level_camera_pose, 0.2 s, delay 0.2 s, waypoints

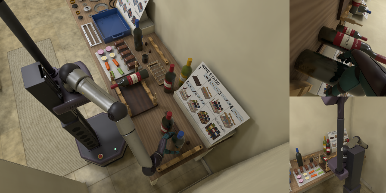R 160 1139 306, 91 34 22, -24 0 97, 95, tips 15 -8 124, 21 101 126, 4 102 125, -12 102 122, -28 102 104. Base. Camera 1255, -2 87 49, 100 2 0
R540785327591534522476500597095t500500500i500500500m500500500r500500500l500500500 B500500500

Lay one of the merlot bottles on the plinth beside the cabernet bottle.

R544785328591534523476500597095
